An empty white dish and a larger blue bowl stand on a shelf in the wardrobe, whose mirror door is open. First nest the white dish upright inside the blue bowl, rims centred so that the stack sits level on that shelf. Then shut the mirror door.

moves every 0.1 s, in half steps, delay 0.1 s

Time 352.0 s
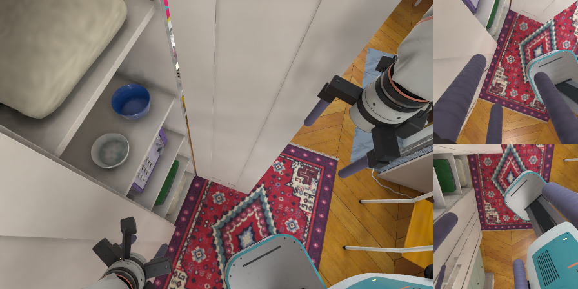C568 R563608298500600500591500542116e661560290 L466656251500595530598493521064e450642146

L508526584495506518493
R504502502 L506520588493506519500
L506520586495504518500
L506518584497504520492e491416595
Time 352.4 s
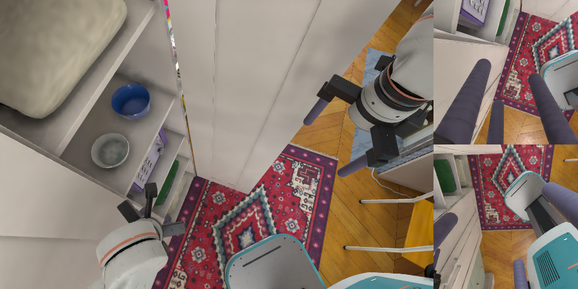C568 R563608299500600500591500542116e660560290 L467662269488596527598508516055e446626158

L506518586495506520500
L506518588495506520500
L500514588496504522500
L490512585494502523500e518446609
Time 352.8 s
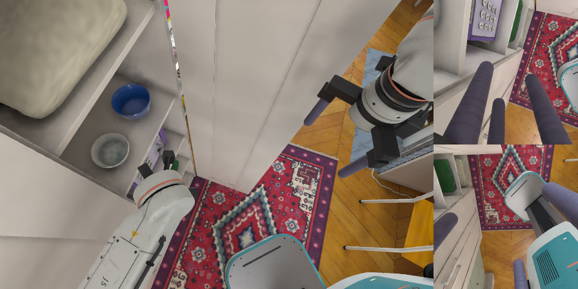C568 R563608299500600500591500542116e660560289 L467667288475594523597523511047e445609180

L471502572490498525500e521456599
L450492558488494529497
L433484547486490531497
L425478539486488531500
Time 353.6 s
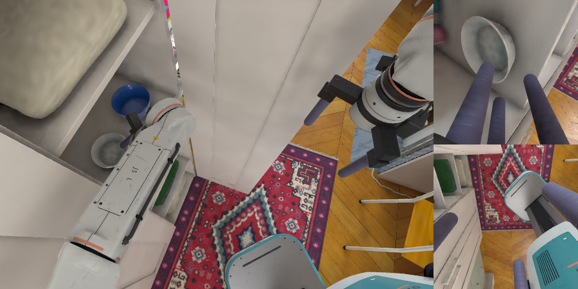C568 R563608299500600500591500542116e660560289 L441663312437578499577563510044e457593217

L450480526490490523500
L469484514493494517500
L486488505
hold
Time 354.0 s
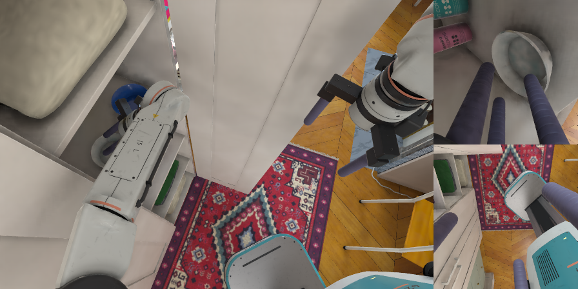C568 R563608299500600500591500542116e660560289 L432660317428568489567573509044e463593229

hold
hold
hold
hold
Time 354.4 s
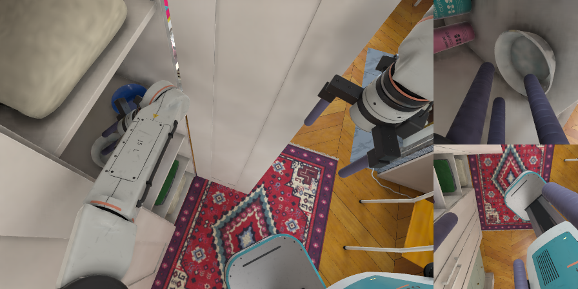C568 R563608299500600500591500542116e661560289 L431660317427568490567574509044e463592229

hold
hold
hold
L492504497
L478512496500500502504
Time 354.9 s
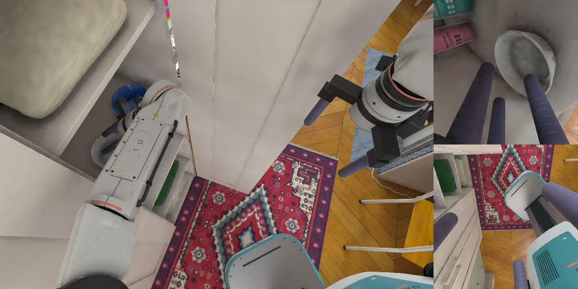C568 R563608299500600500591500542116e661560289 L431660317427568490567574509044e463592229

L468520494
L466526494500500500508e486526497
L476528496
L490530497
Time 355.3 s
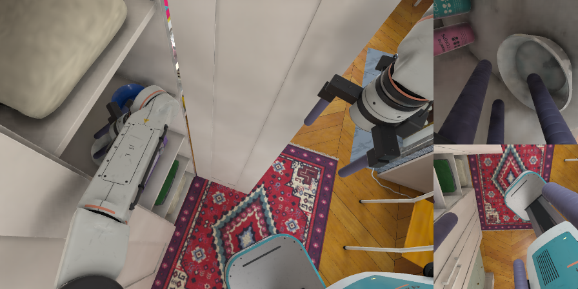C568 R563608299500600500591500542116e661560289 L424664317427567489567574509052e461596229

L502524500
L506518500502500500517
L504510498
hold
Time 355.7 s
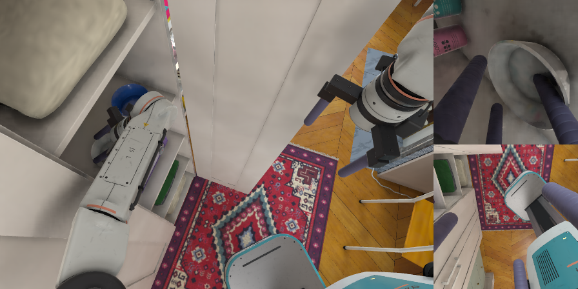C568 R563608299500600500591500542116e660560289 L423669317427567490567574510067e460598229

L502504498
hold
hold
L502502498498500500508
L502498498
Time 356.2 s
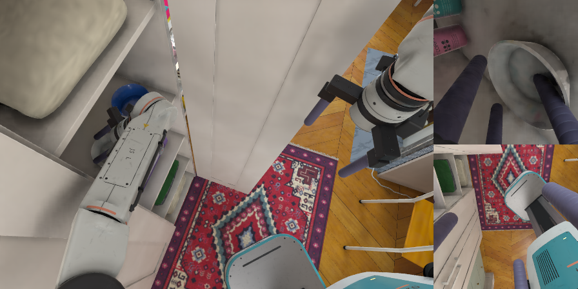C568 R563608299500600500591500542116e660560289 L423669317427567490567574510067e460598229

L502494500498502500500
L504486502
L507470512500506500500
L508458526500512502500e504496506
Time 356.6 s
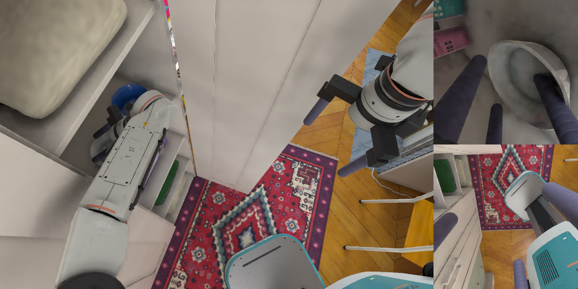C568 R563608299500600500591500542116e660560289 L424667318427567490567574509068e460598229

L511452539500518502500e505498508
L514454551500522502500e509498515
L517460565500526502500e514500523
L519474571500530502500e510508523
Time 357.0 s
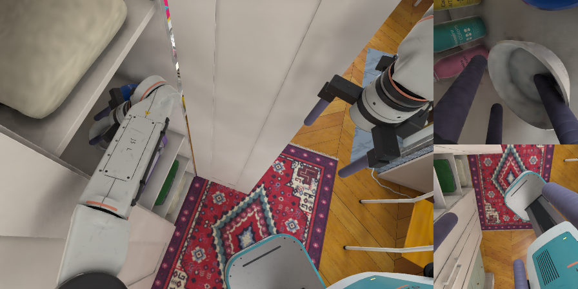C568 R563608299500600500591500542116e661560289 L426657328425567501567575499068e461596230

L519488575502532502500e508514524
L519496577502534502500e508518526
L521500577502534502500e508520526
L523500577502534500500e508520526
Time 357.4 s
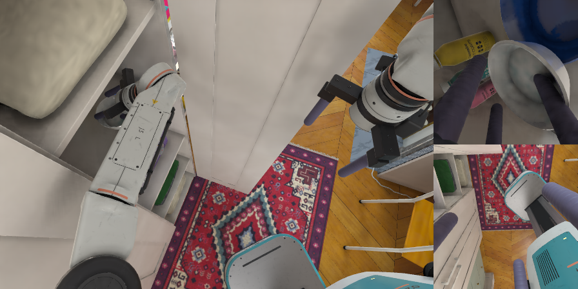C568 R563608299500600500591500542116e661560289 L430654345427566519564575483068e463599235

L523500573500534500500e510520525
L519500565502530502500e510518523
L515500549502522502500e507516518
L512500529502514500500
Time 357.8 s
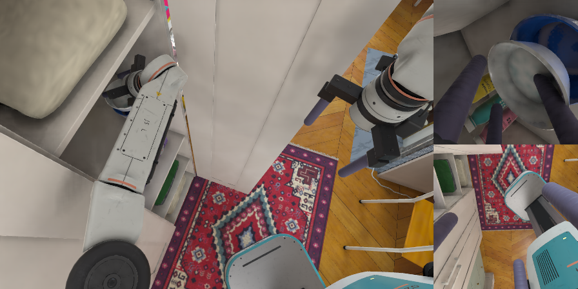C568 R563608299500600500591500542116e661560289 L434654361433566535558575469068e465603240

L507500512502508500500
L502500502
hold
hold
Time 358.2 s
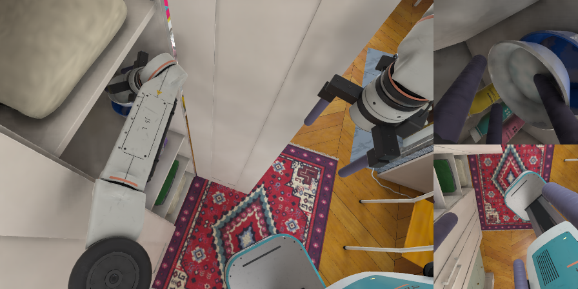C568 R563608299500600500591500542116e661560289 L435654364435566538557575467068e465604241

hold
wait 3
L504506494500500498500
L505514490
L505524488498500498500
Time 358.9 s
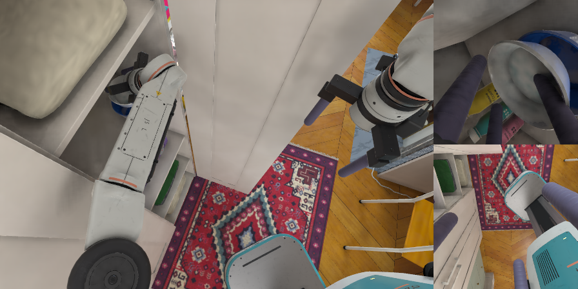C568 R563608299500600500591500542116e661560289 L435655363436566538557575467068e465604241

L505530488
L505532490
L504530494
L504524498
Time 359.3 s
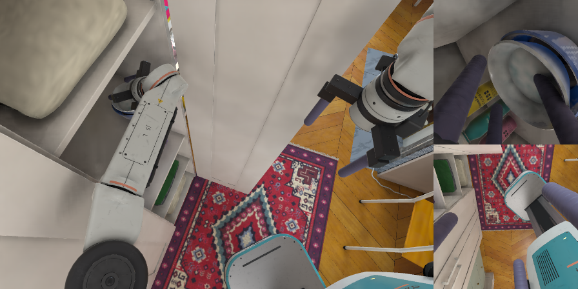C568 R563608299500600500591500542116e661560289 L435662361436567538558574466068e464605240

L502516498
L502510498
L504508498
Le500510506
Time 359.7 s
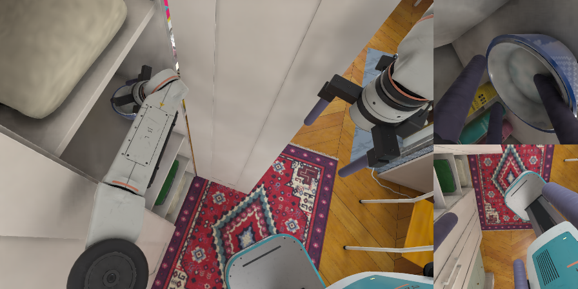C568 R563608299500600500591500542116e661560289 L435665361436567538558574466068e464606240

hold
hold
hold
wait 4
L502502498500500498483
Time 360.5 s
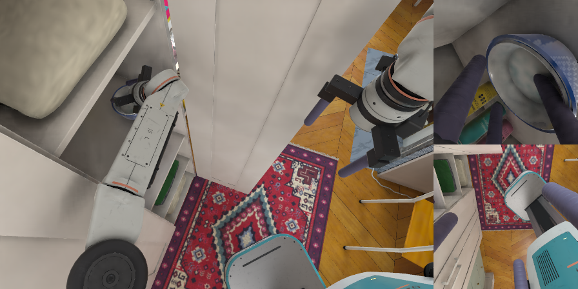C568 R563608299500600500591500542116e661560290 L435665361436567538557574466068e463607240

L502500498
L502498498
L502494498500500500493
L504486496
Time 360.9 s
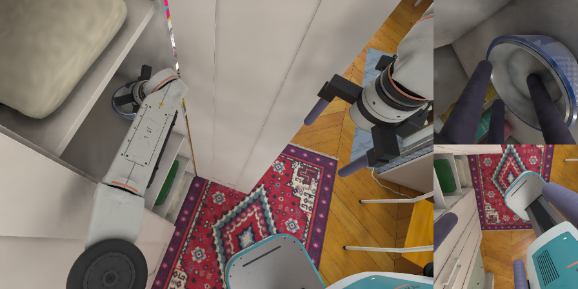C568 R563608299500600500591500542116e661560290 L435665361437567538558574466048e463607240

R504504498500500502471 L508478493
R510512501498504504500 L515468489
R521524507496508506460 L523460480498498500500
R535542516493514511460 L538464463496494502500e503476488
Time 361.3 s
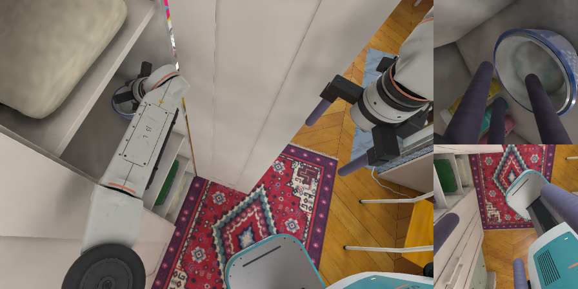C568 R564610299498600499592502540102e662561290 L437659359437567538558574466047e463605239

R546558523489520515460 L552476444494492504497e501474484
R554568526485524517460 L563488429492490505500e505466484
R556572528485526519460 L570494419490488505500e509460483
R554572528485526519481 L572498413490488503500e513460487
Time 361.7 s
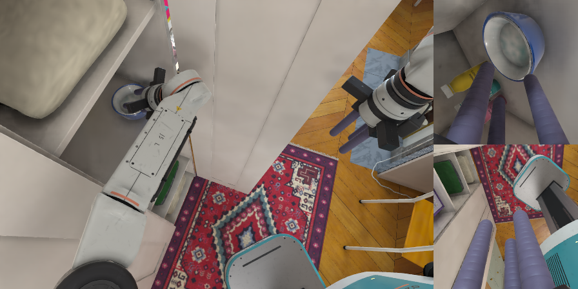C568 R574623305486599491596516524027e677572296 L449654347432567531558574467044e463598234

R550570531485526519500 L570500411490486503512e519458491
R539570537485526517500 L568500411488486505500e526454494
R529570546483526515500 L568500411488486505523e530452494
R518570557483526515500 L564500409488486503500e532450492
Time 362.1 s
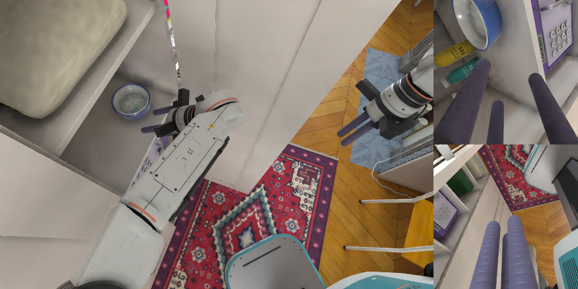C568 R584638313470594484595531501013e697590298 L464653327428566521558574467063e466588229

R510570563483526515500 L562502407488488503510e535446491
R506570564481526513500 L562502405488488503500e541444491
R504568564481526513500 L561502403488488503511e547446491
R501568566483526513500 L563500403488486503500e551446490
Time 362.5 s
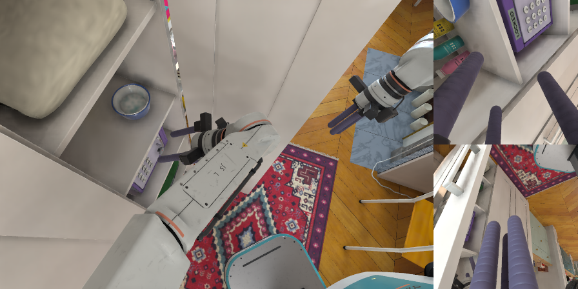C568 R587654327456587478589540477013e704604300 L478653307425565511559574466083e472577226

R495566567483526513500 L564500405488486503511e556446492
R485566569481528513500 L562502405488488503500e560446492
R475564570481526513500 L559504404488488503511e561450490
R469564568481526513500 L561502403488488503500e563454490
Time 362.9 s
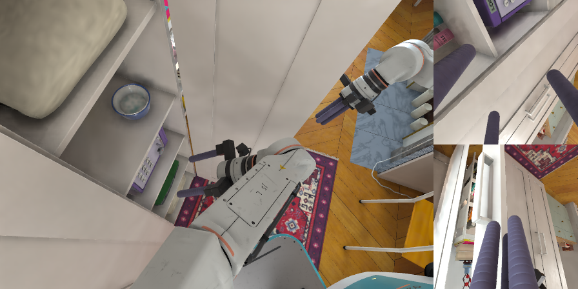C568 R585669343443578475578543454013e704612303 L491653287422563500559573465105e484565223

R467564568481526513500 L562502405488488501505e565456487
R469560566483524511500 L560502410490488501500e565460487
R470554560485522511500 L554502416490488503500e561468488
R477540544489518509500 L542502435492492503500e545478491
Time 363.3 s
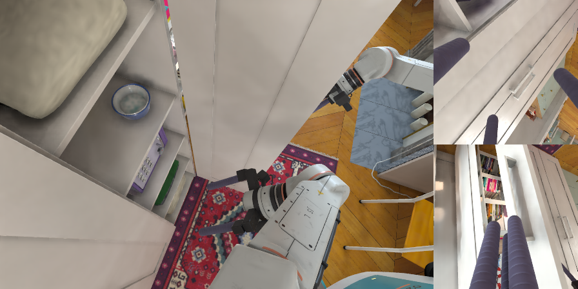C568 R579683358432569475564540435013e697618310 L504653267421561489560572465116e498555220

R484524529492512507500 L527502456494494500500
R489508513 L512504475
hold
hold
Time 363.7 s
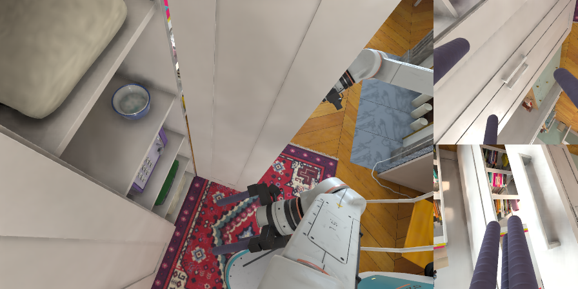C568 R576688364428565477558539428013e692622314 L509653259421559485560571464116e505552218

hold
hold
hold
R498500494 L498502496
hold
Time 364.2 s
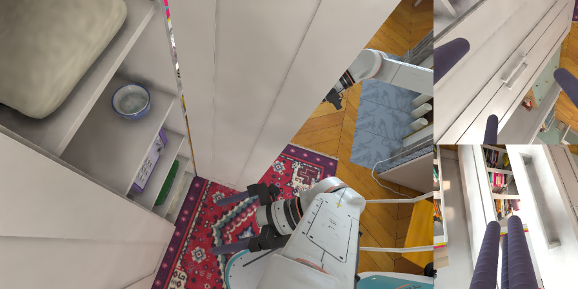C568 R576687364428565477558539428013e693622314 L509653259421560484561571464116e505552218

hold
hold
R489508491
R477518482
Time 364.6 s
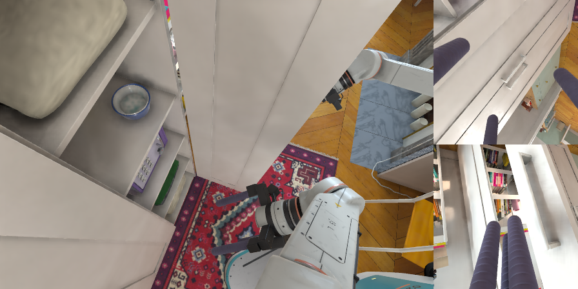C568 R576688364428565477558539428013e693622314 L509653259421560484561571465116e505552218

R462528473
R453534465
R457528459
R467518454498498502500
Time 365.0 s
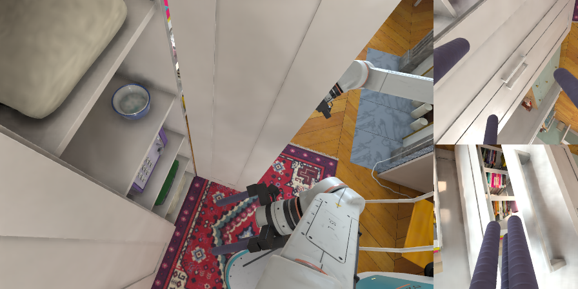C568 R568694358428565477558539428013e689623316 L509653259421560484561571464116e505552218

R472508444496496504500 L500502496
R473504432496492506500
R464502416495488508500
R457500405493486509500
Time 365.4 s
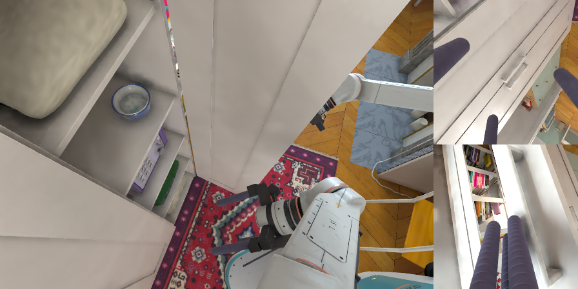C568 R561695345427562472560539430013e689625316 L509653259421559484561571464116e505552218

R451500399491486509500e479504512
R447498401491486509500
R445498404491488511500
R441500406489490511500
